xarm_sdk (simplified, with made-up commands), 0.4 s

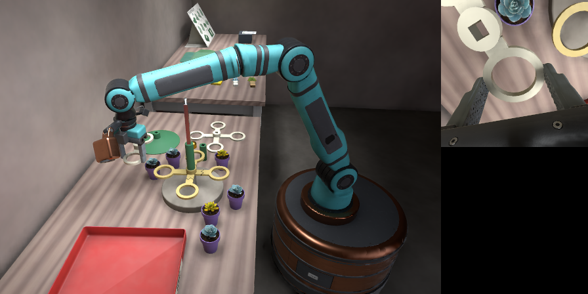R 889 24 145, 0 0 -100, -85 52 0, 69. Base. Camera 779 913 747, -18 -81 -56, -97 22 -1
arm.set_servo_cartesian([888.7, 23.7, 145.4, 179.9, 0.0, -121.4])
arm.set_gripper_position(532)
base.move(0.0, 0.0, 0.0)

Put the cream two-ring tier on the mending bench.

arm.set_servo_cartesian([940.4, -12.8, 50.4, 180.2, 0.0, -121.4])
arm.set_gripper_position(489)
base.move(0.0, -0.1, 0.0)
